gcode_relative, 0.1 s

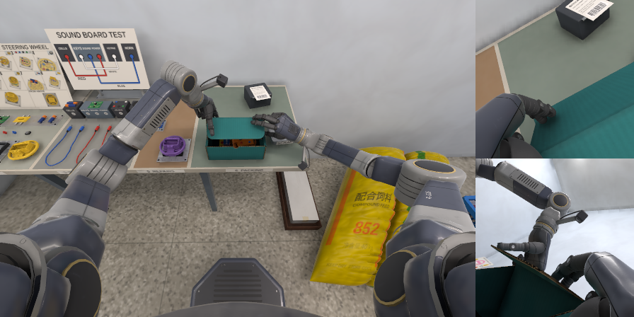R 594 -85 155, 49 80 -34, -17 47 86, 79, tips 15 1 124, 24 95 125, 6 95 125, -10 41 65, -22 40 58. L 602 90 164, -22 -21 -95, -97 -2 23, 96, tips 15 13 123, 24 -106 124, 7 -107 125, -10 -40 66, -21 -39 60. Base. Head 0 54. Camera 107 -1 631, 58 0 -81, 0 -100 0

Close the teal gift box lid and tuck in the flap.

T1 G91 G1 X0.0 Y0.0 Z0.0 A0.0 B0.0 C0.0 S76.1
